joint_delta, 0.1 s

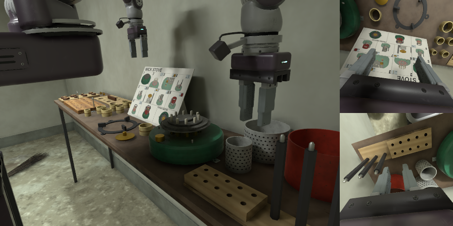R joints 37 12 61 80 2 27 -34, 338 -398 215, 0 2 -100, 8 100 2, 31. L joints 15 39 -6 103 0 43 -15, 478 295 338, 0 0 -100, 0 100 0, 94. Torso joints 875. Base. Camera -36 -625 352, 57 77 -28, 80 -60 -6

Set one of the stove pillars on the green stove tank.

R547537481440486534426500 L500501499501500499500500 B500500500
